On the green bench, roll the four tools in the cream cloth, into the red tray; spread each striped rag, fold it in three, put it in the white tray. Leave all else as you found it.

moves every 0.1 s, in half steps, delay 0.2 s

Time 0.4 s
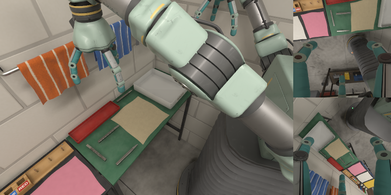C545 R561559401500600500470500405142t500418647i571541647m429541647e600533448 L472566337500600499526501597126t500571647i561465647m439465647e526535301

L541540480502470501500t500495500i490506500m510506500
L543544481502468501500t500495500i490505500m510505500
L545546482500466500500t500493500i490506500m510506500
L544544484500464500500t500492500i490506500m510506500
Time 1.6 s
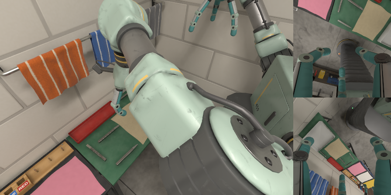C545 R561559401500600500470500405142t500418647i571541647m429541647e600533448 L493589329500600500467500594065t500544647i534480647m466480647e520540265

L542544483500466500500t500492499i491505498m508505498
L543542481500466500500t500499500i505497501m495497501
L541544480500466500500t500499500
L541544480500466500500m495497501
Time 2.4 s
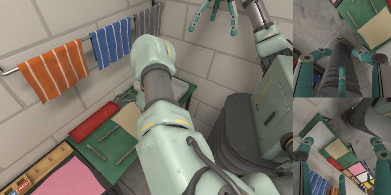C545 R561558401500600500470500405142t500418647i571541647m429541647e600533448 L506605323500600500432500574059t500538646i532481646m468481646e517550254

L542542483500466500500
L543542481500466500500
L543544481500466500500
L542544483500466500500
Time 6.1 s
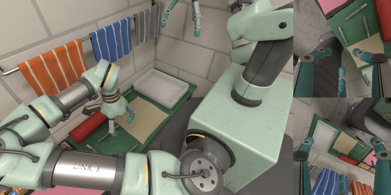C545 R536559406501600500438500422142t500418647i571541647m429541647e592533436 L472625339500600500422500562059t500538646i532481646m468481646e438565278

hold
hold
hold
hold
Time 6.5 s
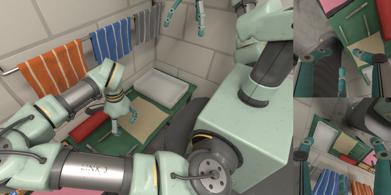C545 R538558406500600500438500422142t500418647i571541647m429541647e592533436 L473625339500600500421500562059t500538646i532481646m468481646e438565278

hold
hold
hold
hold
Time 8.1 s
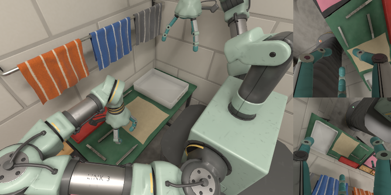C545 R537575406500600500438500422142t500418647i571541647m429541647e591550437 L473642339500600500421500562059t500538646i532481646m468481646e438582278

L501518498
hold
hold
hold
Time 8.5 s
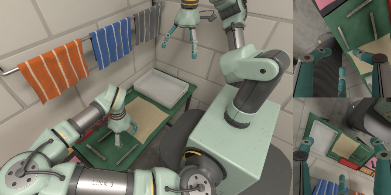C545 R538581406500600499438500422142t500418647i571541647m429541647e592555435 L473648339500600500421500562059t500538646i532481646m468481646e438588278

hold
hold
R500510500t500504500i497498500m503498500 L502504501t500496500i497502500m503502500
R497520501500498500500t500512500i490494500m510494500e499512508 L503506499i496502500m504502500
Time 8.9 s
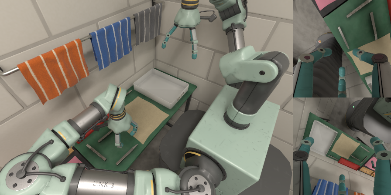C545 R538581406500600500438500422142t500418647i571541647m429541647e592555436 L473648339500600500421500562059t500538646i532481646m468481646e438588278

R495536502500496500500i490494500m510494500e499518513 L503512499t500496500m504502500
R491548505500494500500t500510500i491495500m509495500 L501516498500502500500t500496500i496502500m504502500
R489560506500492500500t500507499i491495499m509495499 L501520498t500496500i497502500m504502500
R485568509500492500500t500506500i491495500m509495500 L500522500t500499500i499500500m501501500
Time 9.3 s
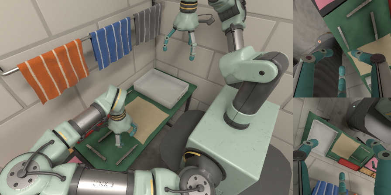C545 R537586406500600500440500420123t500430647i560535647m440535647e592558437 L473650339500600500422500562050t500533646i528483646m472484646e438589278

R483570510500492500500t500505500i491495500m509495500 L500522500t500493498i491505497m509506497
R483570510500492500500t500506500i490494500m510494500 L500522500500502500500t500498500i498501500m501501500
R482568512500492500500t500507500i490494500m510494500 L501522498t500494499i493504498m507504498
R480566511502492501500t500508500i490494500m510494500 L503524499t500502501i503499501m498498501
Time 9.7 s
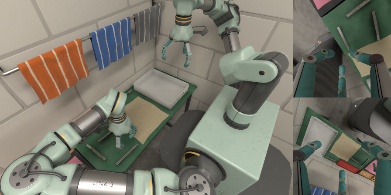C545 R534598408501600500443500418103t500438647i550529647m450529647e589565442 L472654339500600500422500563037t500527645i523487645m477487645e437591279

R478566510501492503500t500508500i490494500m510494500 L503524499i502499501m498498501
R478564510499492502500t500508500i490494500m510494500 L501522498502502501500
R477564512500492500500t500508500i490494500m510494500 L501522498i502499501m498499501
R475562513500492500500t500508500i489494500m511494500 L501522498
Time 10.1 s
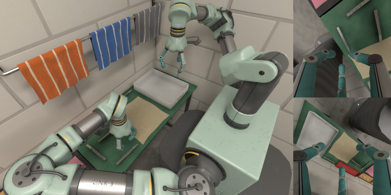C545 R530610410500600500448500415078t500447647i538522647m462522647e586573446 L472658339500600500423500563041t500529646i524486646m476486646e437594279

R475560513500490500500t500512500i490494500m510494500 L500524500500502500500
R472558514502490501500t500512500i495497500m505497500 L500524500
R472556514502490501500t500512500i496498500m504498500 L501524498
R470556514503492503500t500506500 L501522498
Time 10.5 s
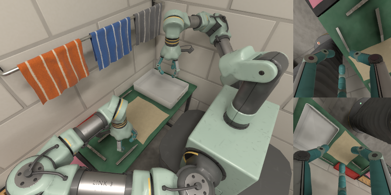C545 R525621413500600500452500412053t500460647i527515647m473515647e583579448 L472662339500600500423500564042t500529646i525486646m475486647e436597279

R468556515503490503500t500508498i487493496m513493496 L501522498500502500500
R468556515503490503500t500503500i499500500m501500500 L501522498
R465554516503490503500t500506499i494496498m506496498 L502522501
R463552515505490504500t500502501i505503502m495503502 L502522501
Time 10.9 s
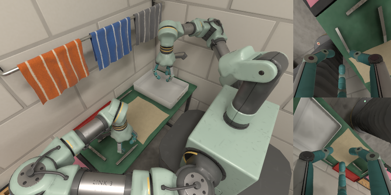C545 R519631416499600501457501410035t500469646i520512645m480512645e580585450 L472667339500600500424500565042t500529646i525486646m475486647e436600280

R461552516505490504500i504502501m496502501 L502522501502502501500
R459552515505490504500 L501524498
R457550514503490503500 L501524498
R454550516503490503500 L501522498500502500500
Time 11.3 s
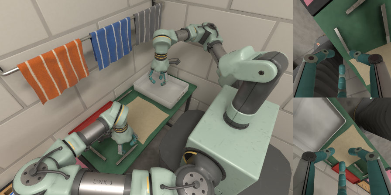C545 R512642420497600504464502407041t500471647i524514647m476514647e576590451 L472672340500600500425500566042t500529646i525486646m475486647e436603280

R452548517503490503500 L500522500
R452548517505490504500 L500522500
R450546516504490506500 L500524500
R449546518504490506500 L501524498500502500500
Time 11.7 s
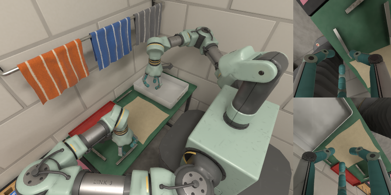C545 R504650422495600505468503405042t500471647i525514647m475514647e570595450 L472675340500600500425500566042t500529646i525486646m475486647e435605281

R447546519503490503500 L503522499
R445544518503490503500 L503522499
R443544517505490504500 L500522500
R442542519505490504500 L500524500500502500500
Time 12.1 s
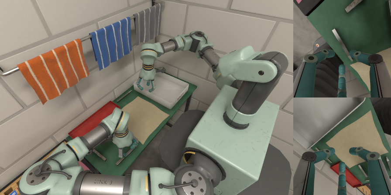C545 R495658426493600506474504403042t500471647i525514647m475514647e564600449 L472679340500600500426500567042t500529646i525486646m475486647e435608281

R447538519505490504500 L501522498
R449532518503492503500 L503518499
R460526513503494503500 L501514498
R470518509501496503500 L503510499
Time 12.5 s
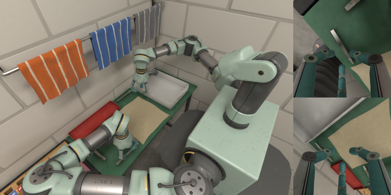C545 R485665429490599508480506402042t500471647i525514647m475514647e557604447 L471684340500600500426500568042t500529646i525486646m475486647e435611282

R483510504501496503500
hold
R500498500
hold
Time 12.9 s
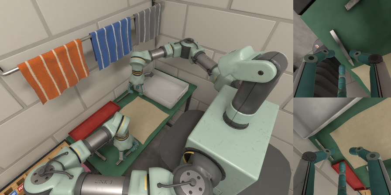C545 R480668431489599508482506402042t500471647i525514647m475514647e555606446 L472685340500600500426500568042t500529646i525486646m475486647e435612282

hold
hold
hold
R503494497
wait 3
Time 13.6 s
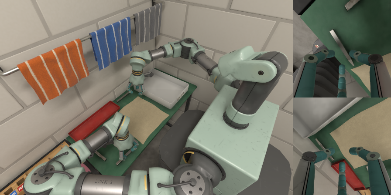C545 R480668431489599508482506402042t500471647i525514647m475514647e555606446 L472685340500600500426500568042t500529646i525486646m475486647e435612282

hold
L501508498
L501518498502502501500
L501526498
L503526499
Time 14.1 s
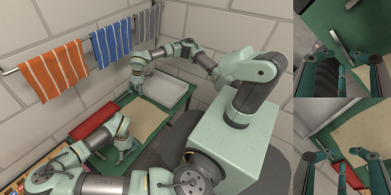C545 R480668431489599508482506402042t500471647i525514647m475514647e555605446 L471687340500600500426500568042t500529646i525486646m475486647e435613282

L503526499499500502500
L503524499
L503516499
hold
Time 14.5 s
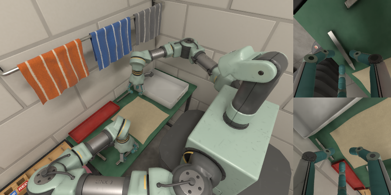C545 R480668431489599508482506402042t500471647i525514647m475514647e555605446 L471691340500600500427500568042t500529646i525486646m475486647e435616282

hold
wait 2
L503500499
L501504498
L501506498
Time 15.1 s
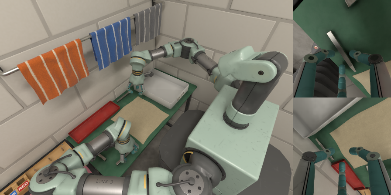C545 R480668431489599508482506402042t500471647i525514647m475514647e555605446 L471693340500600500427500568042t500529646i525486646m475486647e435617282

L501506498
L503506499
L503506499
L503506499
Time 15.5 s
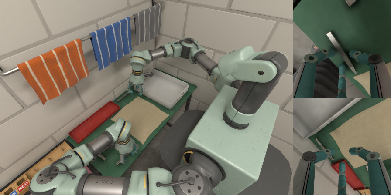C545 R480668431489599508482506402042t500471647i525514647m475514647e555605446 L471694340500600500427500568042t500529646i525486646m475486647e435618282

L503506499
L503506499
L503506499
L503506499
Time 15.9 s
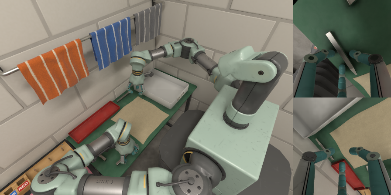C545 R480668431489599508482506402042t500471647i525514647m475514647e555605446 L472696340500600500427500568042t500529646i525486646m475486647e435619282

L503506499
L503498499
hold
hold
L500498500
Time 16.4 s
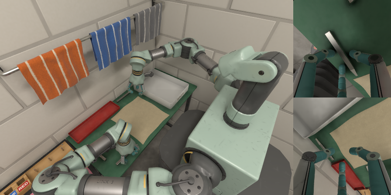C545 R480668431489599508482506402042t500471647i525514647m475514647e555605446 L472696340500600500427500568042t500529646i525486646m476486646e436619283

hold
Lm499499500
hold
L501498498
L501496498t500499500i499500500m500501500
Lt500496500i496502500m503502500
hold
Lt500496500i496502500m504502500
Lt500496500i496502500m504502500
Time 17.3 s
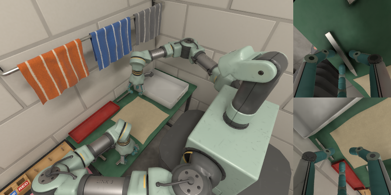C545 R480668431489599508482506402042t500471647i525514647m475514647e555605446 L471696340500600500427500568037t500526646i523487646m477487646e435619282

Lt500496500i496502500m503502500
Lt500496500i496502500m504502500
Lt500496500i496502500m504502500
Lt500496500i496502500m504502500
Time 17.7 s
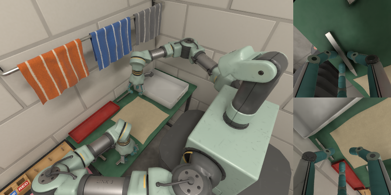C545 R480668431489599508482506402042t500471647i525514647m475514647e555605446 L471696340500600500427500568027t500521646i518489646m481489646e435619282

Lt500496500i496502500m504502500
Lt500501500i496503500m504502500
Li496503500m504502500
Li500501500m504503500
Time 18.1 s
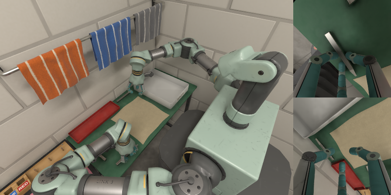C545 R480668431489599508482506402042t500471647i525514647m475514647e555605446 L471696340500600500427500568020t500518646i515491647m485491646e435619282

Li501500500m504503500
Lm504503500
Lm504503500
Lm505503500
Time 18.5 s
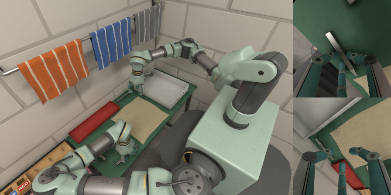C545 R480668431489599508482506402042t500471647i525514647m475514647e555605446 L471696340500600500427500568018t500521646i514492647m489493647e436619282

Lt500494498i492505496m507505496
Lt500486494i482510490m516510489
Lt500478489i475515482m522514481
Lt500479489i481512486m519514483
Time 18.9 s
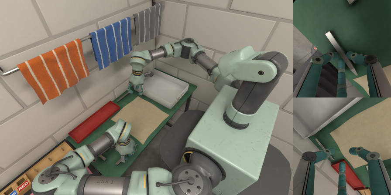C545 R480668431489599508482506402042t500471647i525514647m475514647e555605446 L471696340500600500427500568009t500519646i509494644m494495645e435619282

Lt500479489i481512485m521514482
Li481512486m520514483
hold
hold
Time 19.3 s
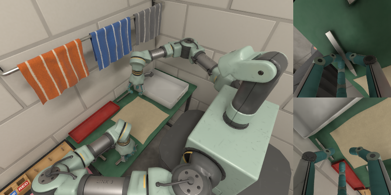C545 R480668431489599508482506402042t500471647i525514647m475514647e555605446 L471696340500600500427500568006t500518646i506495643m496495644e435619282

hold
L503488499
L503478499
L503470499
L503470499
L503470499
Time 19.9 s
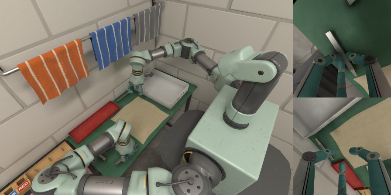C545 R480668431489599508482506402042t500471647i525514647m475514647e555605446 L471694340500600500427500568006t500518646i506495643m496495644e435618282

L503470499
L501478498
hold
hold
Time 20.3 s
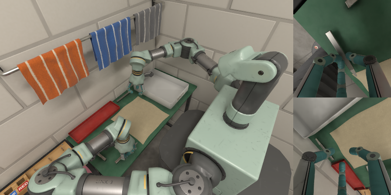C545 R480668431489599508482506402042t500471647i525514647m475514647e555605446 L472690340500600500427500568006t500518646i506495643m496495644e435615282

L502496501
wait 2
L504494510
L509490521500498500500
L514486539
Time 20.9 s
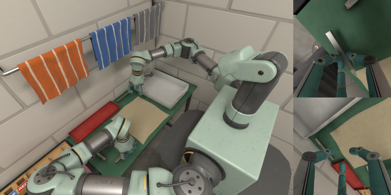C545 R480668431489599508482506402042t500471647i525514647m475514647e555605446 L471689340500600500427500568006t500518646i506495643m496495644e435615282

L519486553500498500500
L524484567500498500500
L527486574500496500500
L530488578
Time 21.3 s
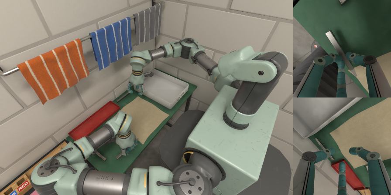C545 R480668430489599508482506402042t500471647i525514647m475514647e555605446 L473688347500600500426500567006t500518646i506495643m496495644e436614291

L529492580500496500500
L531494580501496498500
L533498581501496498500
L535498582502496501500
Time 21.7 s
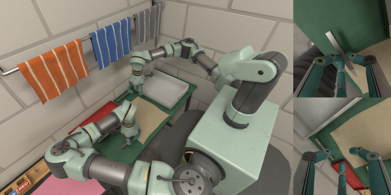C545 R480668431489599508482506402042t500471647i525514647m475514647e555605446 L478686360500600500425500566006t500518646i506495643m496495644e439615306

L535500582502496501500
L535500582502496501500
L534502579
L534502575502496501500
